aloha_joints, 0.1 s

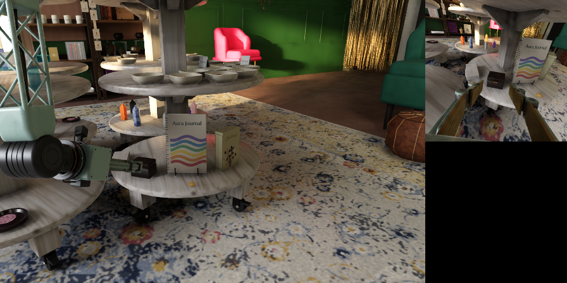R joints -65 105 87 -154 74 7, 509 681 269, 72 52 -46, 59 -81 -1, 80. Torso joints 79. Base. Camera 209 -121 646, 59 72 -35, 77 -64 -1
[-1.132, 1.837, 1.523, -2.679, 1.286, 0.114, 0.46, 0.079, 0.000, 0.000, 0.000]

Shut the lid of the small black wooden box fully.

[-1.150, 1.847, 1.537, -2.663, 1.314, 0.126, 0.46, 0.079, 0.000, 0.000, 0.000]
